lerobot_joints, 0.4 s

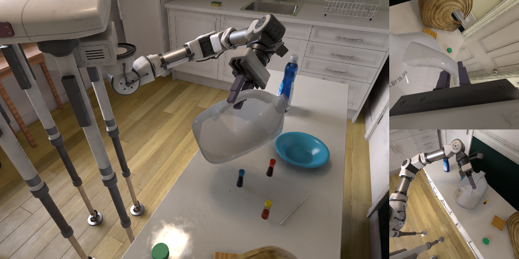R joints -17 98 66 95 35 74 -15, 536 -387 287, -59 -61 -53, -65 -4 76, 18. Torso joints 623. Camera 335 -873 623, 15 76 -63, 98 -21 -1
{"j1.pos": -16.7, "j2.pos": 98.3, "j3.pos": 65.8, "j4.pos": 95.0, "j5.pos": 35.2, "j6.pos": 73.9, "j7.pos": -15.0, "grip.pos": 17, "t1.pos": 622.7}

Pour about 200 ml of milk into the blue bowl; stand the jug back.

{"j1.pos": -17.6, "j2.pos": 95.2, "j3.pos": 69.3, "j4.pos": 86.8, "j5.pos": 29.9, "j6.pos": 79.3, "j7.pos": -20.0, "grip.pos": 0, "t1.pos": 623.0}
